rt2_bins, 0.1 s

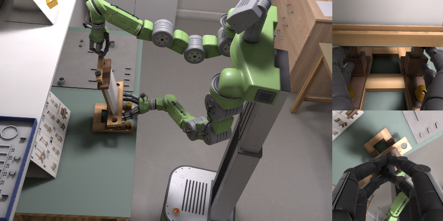R 672 -121 414, -2 0 -100, -37 -93 1, 0, tips 19 -6 146, 18 4 145, -18 5 145, -18 -5 145. L 551 -79 98, 96 18 -21, 19 -98 0, 125, tips 19 71 146, 18 -70 146, -18 -70 147, -18 70 147. Base. Camera 234 1166 1579, 4 -65 -76, -98 -18 10

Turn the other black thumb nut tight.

0 128 128 127 128 129 88 255 128 128 128 128 128 128 128 128 128 128 128 128 128 128 128 128 128 128 3 128 128 128 128 128 128 128 128 128 128 128 128 128 128 128
